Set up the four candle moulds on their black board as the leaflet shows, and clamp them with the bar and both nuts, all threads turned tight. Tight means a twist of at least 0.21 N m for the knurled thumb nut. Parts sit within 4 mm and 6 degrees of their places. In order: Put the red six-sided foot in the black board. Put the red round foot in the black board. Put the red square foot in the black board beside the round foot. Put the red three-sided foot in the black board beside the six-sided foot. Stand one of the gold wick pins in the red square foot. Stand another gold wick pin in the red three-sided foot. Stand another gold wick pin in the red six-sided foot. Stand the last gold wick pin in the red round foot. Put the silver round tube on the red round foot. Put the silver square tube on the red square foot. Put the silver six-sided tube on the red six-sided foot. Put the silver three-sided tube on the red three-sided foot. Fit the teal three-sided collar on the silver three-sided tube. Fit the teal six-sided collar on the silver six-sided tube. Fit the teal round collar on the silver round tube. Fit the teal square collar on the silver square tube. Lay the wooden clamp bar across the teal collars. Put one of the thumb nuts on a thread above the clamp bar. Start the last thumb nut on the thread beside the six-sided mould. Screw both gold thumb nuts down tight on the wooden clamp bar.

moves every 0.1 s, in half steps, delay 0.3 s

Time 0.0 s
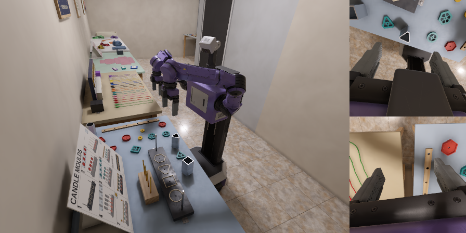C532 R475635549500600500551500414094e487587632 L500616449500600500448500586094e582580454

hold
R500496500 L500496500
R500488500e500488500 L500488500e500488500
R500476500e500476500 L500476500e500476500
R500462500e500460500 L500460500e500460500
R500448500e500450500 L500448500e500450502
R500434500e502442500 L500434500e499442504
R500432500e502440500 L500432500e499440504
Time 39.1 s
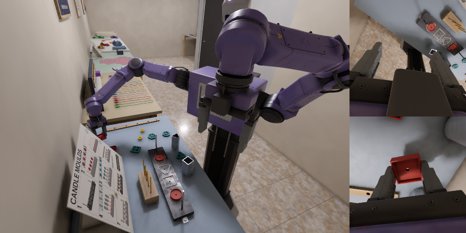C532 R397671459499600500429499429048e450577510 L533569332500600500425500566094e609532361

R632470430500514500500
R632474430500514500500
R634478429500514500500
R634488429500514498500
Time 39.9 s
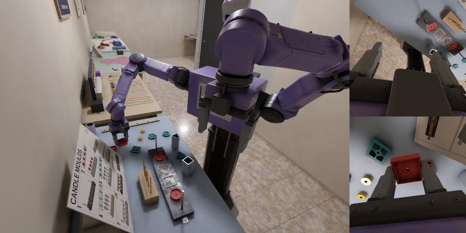C532 R436663437499600500420500440048e451570511 L533569332500600500425500566094e609532361

R636508429498514498500
R635508425500514498500
R632508419500514498500
R626510412500514498500
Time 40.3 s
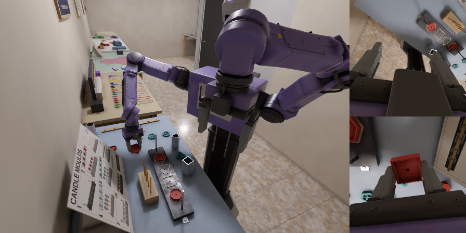C532 R456664426499600500416499447048e449567500 L533569332500600500425500566094e609532361

R619510403498514498500
R613508396498514498500
R610508391498514498500
R608508391498514498500
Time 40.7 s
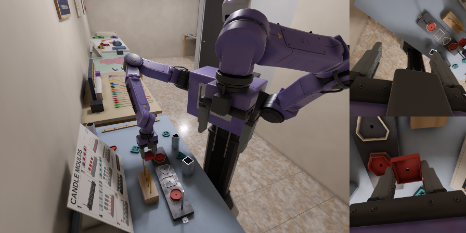C532 R476665413499600501412500453048e450566482 L533569332500600500425500566094e609532361

R603510394498512498500
R586514411498510498500
R565520433
R540532460500504498500
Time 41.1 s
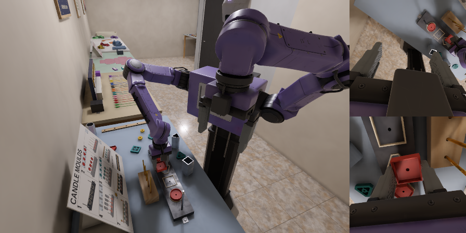C532 R494667395499600500408499461048e457569456 L533569332500600500425500566094e609532361

R518538478
R506532491
hold
hold
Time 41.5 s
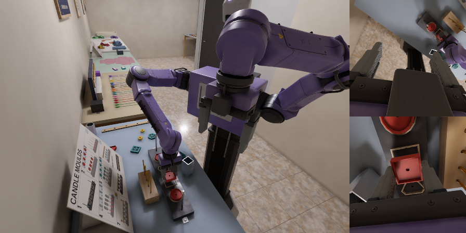C532 R502670387500600500407500463048e462572448 L533569332500600500425500566094e609532361

hold
hold
hold
hold
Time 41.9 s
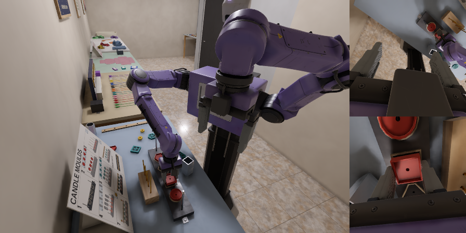C532 R503673386500600500407500463048e462575446 L533569332500600500425500566094e609532361

R498504502498502500500
R498508502
R498512502
R498514502
R498516500
R500516500
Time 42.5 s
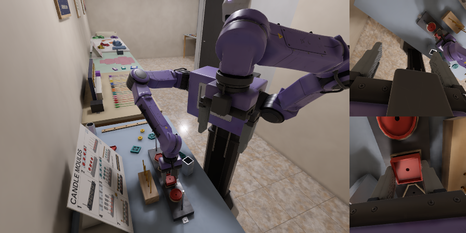C532 R503674386500600500407500464048e462575446 L533569332500600500425500566094e609532361

hold
hold
hold
R500502500500500500510
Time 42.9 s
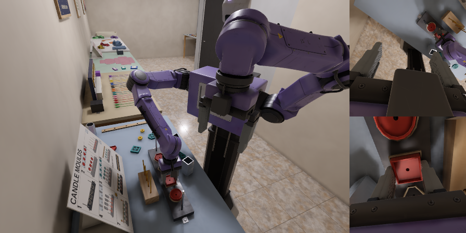C532 R502676386500600500407500464048e462576445 L533569332500600500425500566094e609532361

R500500500500500500509
hold
R500496500
R498478502
R495460507
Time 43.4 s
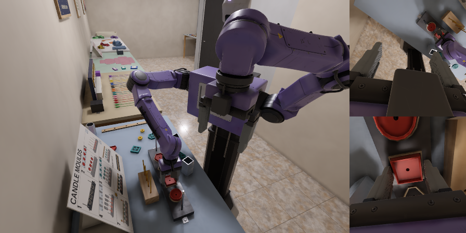C532 R502677386500600500407500464057e462577445 L533569332500600500425500566094e609532361

R483444519500496500500
R468438538500492500503
R445440565500488500500
R426446586500484500500
